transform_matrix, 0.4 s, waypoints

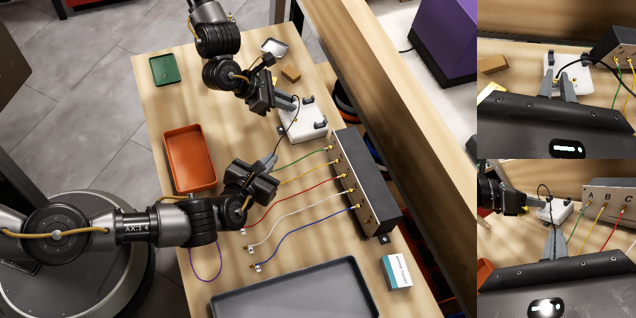R 648 241 879, 19 92 -34, 98 -21 0, 1. L 638 425 859, 74 34 -59, 42 -91 0, 15. Camera 770 -270 1758, -19 47 -86, 94 35 -1
right matrix: 0.068 0.979 0.195 0.648 0.334 -0.206 0.920 0.241 0.940 0.003 -0.341 0.879; gripper: 0.001
left matrix: 0.533 0.417 0.736 0.638 0.244 -0.909 0.337 0.425 0.810 0.000 -0.587 0.859; gripper: 0.015

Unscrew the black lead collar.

right matrix: 0.068 0.978 0.196 0.648 0.334 -0.208 0.919 0.241 0.940 0.003 -0.341 0.879; gripper: 0.000
left matrix: 0.586 0.131 0.800 0.640 0.079 -0.991 0.105 0.425 0.806 0.002 -0.591 0.858
